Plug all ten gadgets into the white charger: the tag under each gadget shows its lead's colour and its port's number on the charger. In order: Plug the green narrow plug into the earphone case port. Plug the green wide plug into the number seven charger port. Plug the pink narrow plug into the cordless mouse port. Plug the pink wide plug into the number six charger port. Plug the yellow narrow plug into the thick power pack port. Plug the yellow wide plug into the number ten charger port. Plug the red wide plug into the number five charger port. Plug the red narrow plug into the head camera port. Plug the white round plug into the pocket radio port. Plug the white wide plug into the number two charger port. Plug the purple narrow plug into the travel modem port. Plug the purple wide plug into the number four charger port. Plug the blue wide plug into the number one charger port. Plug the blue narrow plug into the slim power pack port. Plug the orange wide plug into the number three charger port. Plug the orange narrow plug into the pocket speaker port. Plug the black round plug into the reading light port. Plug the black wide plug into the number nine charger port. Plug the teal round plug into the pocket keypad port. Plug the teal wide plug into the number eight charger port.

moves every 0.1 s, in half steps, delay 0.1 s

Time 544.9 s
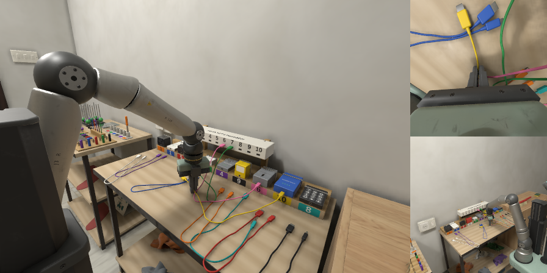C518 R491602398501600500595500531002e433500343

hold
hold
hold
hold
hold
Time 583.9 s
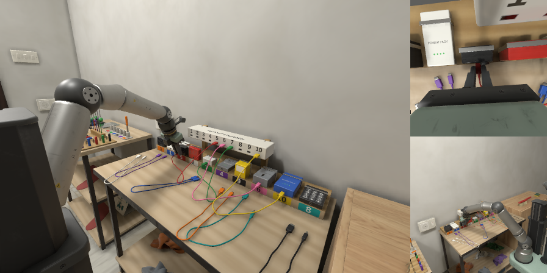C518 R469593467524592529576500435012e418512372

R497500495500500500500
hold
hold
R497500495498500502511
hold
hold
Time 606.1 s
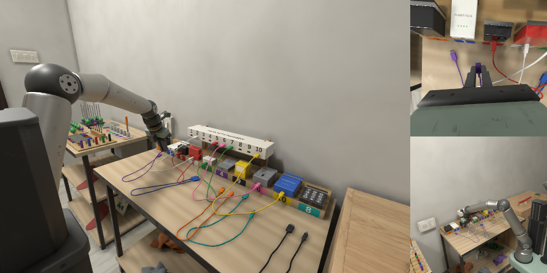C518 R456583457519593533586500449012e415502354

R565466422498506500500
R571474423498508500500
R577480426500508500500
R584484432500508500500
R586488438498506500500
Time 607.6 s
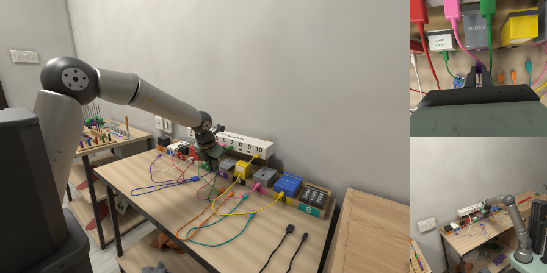C518 R512592420524593528576500435012e433503353

R510504512
hold
R500498502
hold
hold
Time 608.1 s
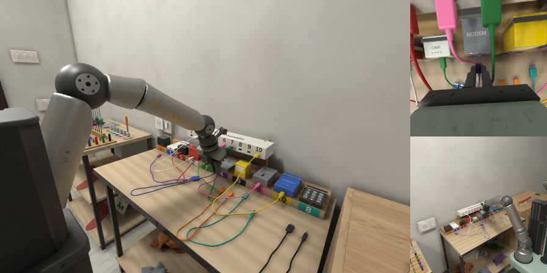C518 R514593422524593529576500435012e434504355

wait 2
R507500504
R512498509
R512500509
R511500508
R508500510
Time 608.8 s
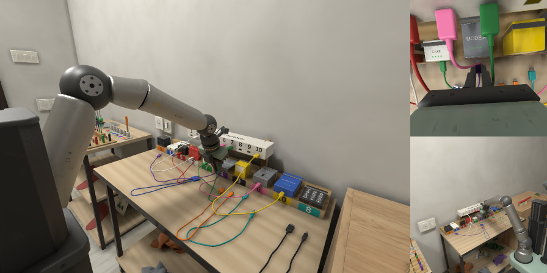C518 R517593424524593529576500435012e435506357

R506500509
R510500512503500496500
R513498515
R515498517507500495500
R516498520507500493500
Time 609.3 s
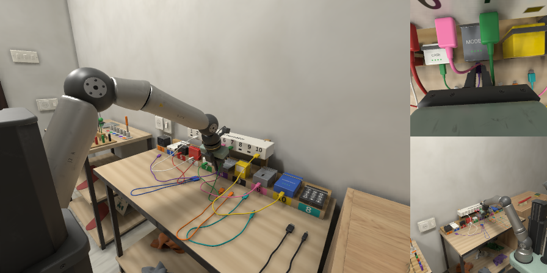C518 R518593425523593528576500435012e436507358

R516498520
R511498515503500496500
R508498510
R503498505503500496500
R500498502
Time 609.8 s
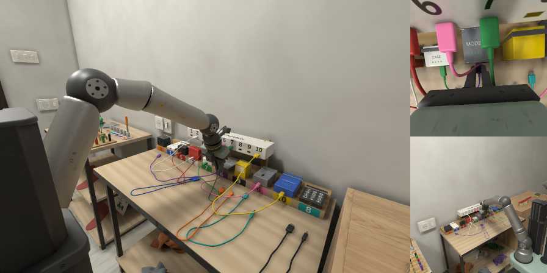C518 R518593425524593528576500435012e436507358

R498500498502500498500
R498498498500500500500
hold
hold
R498498498500500500511
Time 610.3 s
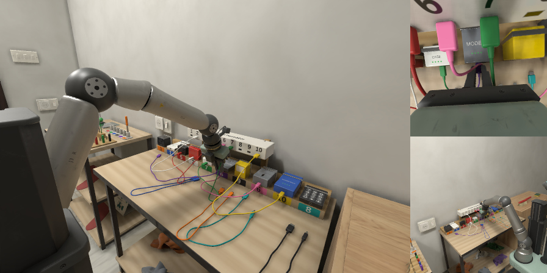C518 R518593425525593529576500435012e436507358

hold
hold
hold
R498498500
R493484493
R485466483500500500506
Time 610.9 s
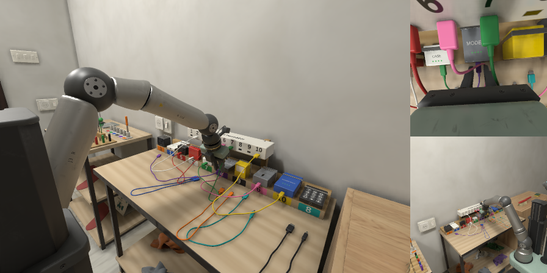C518 R517592425525593528576500435023e435506356

R470450465500496500500
R456442454500492500500
R448440467500490500500
R440446494500488500500
R430464532500486500500
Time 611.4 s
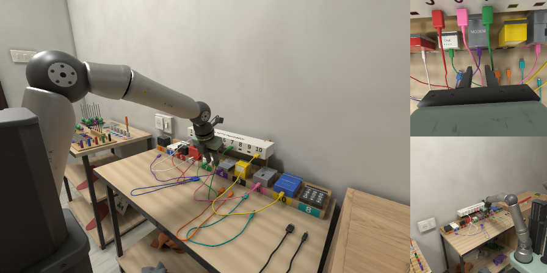C518 R507578417523592530580500440029e426498341

R424482562500486502500
R419492575498484502500
R419494575500484500500
R419498575500484500500
R419500573500484500500
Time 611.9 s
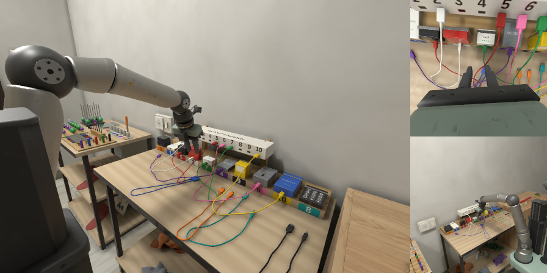C518 R485573434518593533588500452029e422498345

R419502575500482500500
R419506575500482500500
R419516573500484500500e495514536
R422524572500484500500e494518540
R426530570502484500500
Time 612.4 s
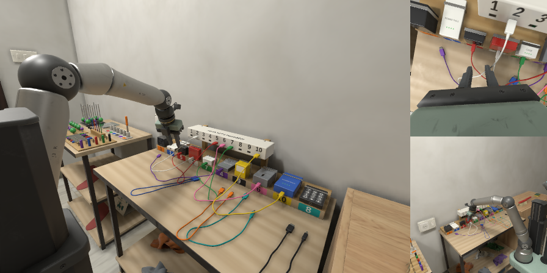C518 R463576455513593535594499467029e419502355

R424538570502486500500
R425542568500486500500
R427544567500488500500
R446548554502490500500
R465550540502492500500
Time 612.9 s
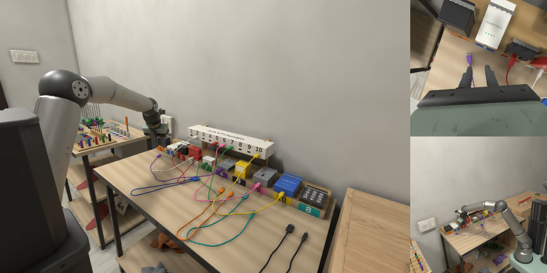C518 R442587474509593536598499479029e414510369

R483544523
R496532511
R501518504
R502506500
hold
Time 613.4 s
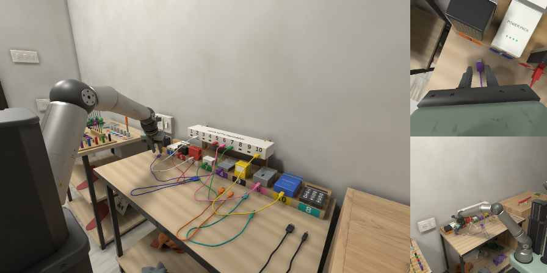C518 R439596478508593537598499482029e414513373

hold
hold
R504514501500500502500
R506528501
R504532501
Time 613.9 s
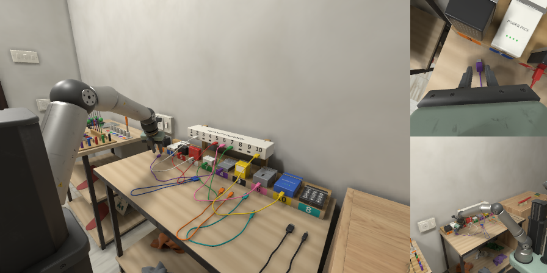C518 R440598478507593537598500481029e415514374

R498524502
R500514502
hold
R500504500498500500471
hold
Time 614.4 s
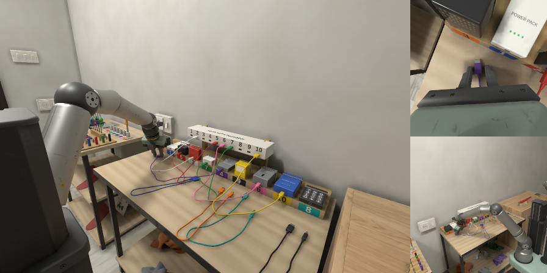C518 R440602479507593537598500481029e415515375

hold
hold
R501492496
R500474492
R508452481500504500500
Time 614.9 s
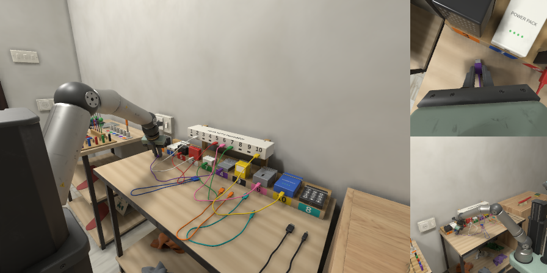C518 R440599478507593536598500481016e415514374

R524440464500510500500
R542436447500514500500
R558438438500518500500
R568442437500522500500
R569446435500522500500
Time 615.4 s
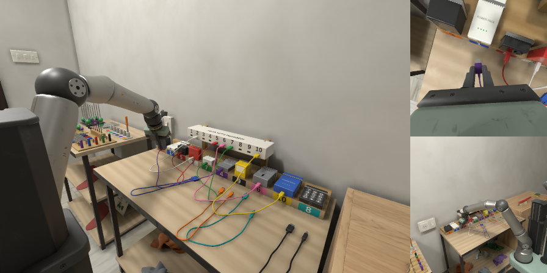C518 R452583464512593536594500467016e416505360

R572450437498524500500
R581452443498526500500
R587460453500524500500
R594464458500522500500
R599472463498522500500
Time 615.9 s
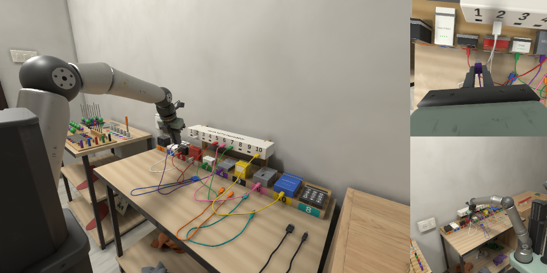C518 R475570449520593532585500447016e420501352

R601484466500520500500
R595494477500518500500
R581500492500512500500
R560506506500506498500
R538506516500504498500
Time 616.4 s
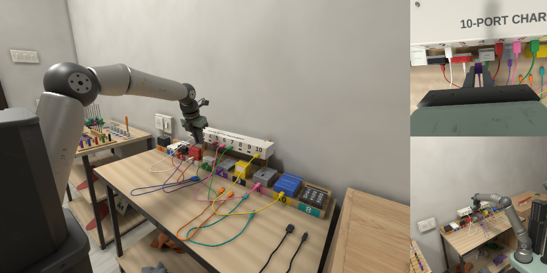C518 R499568444524593528576500435016e427505358

R517506518
R506504509500500500500
hold
hold
hold
hold
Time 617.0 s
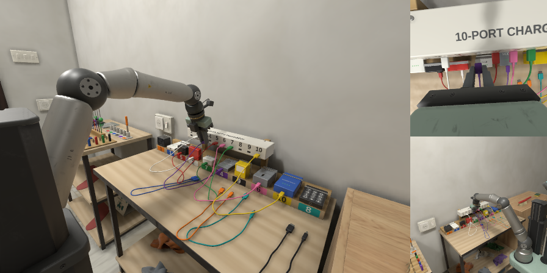C518 R501569446524593528576500435016e429507361

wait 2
R505500503
R509500506
R511500508
R510498510
R510500510
R510500510
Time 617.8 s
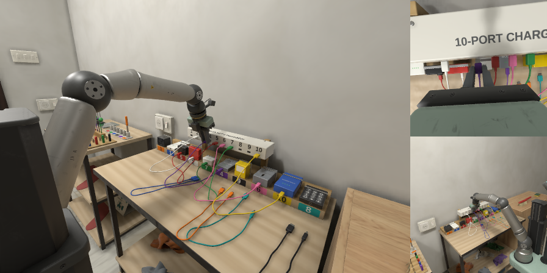C518 R504569448524593528576500435016e431509364

R512500513502500498500
R513500515505500497500
R515500517505500495500
R513498517506500493500
R511498515505500495500
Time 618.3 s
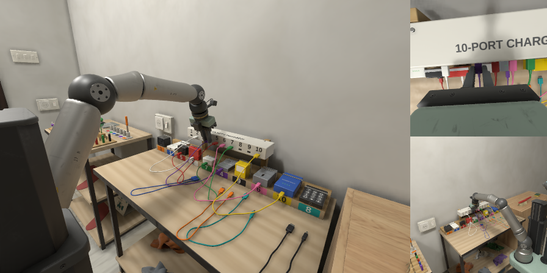C518 R505569450524593528576500435016e432510365

R512500513502500498500
R508500510
R503500505
R500500502502500498500
R498500498
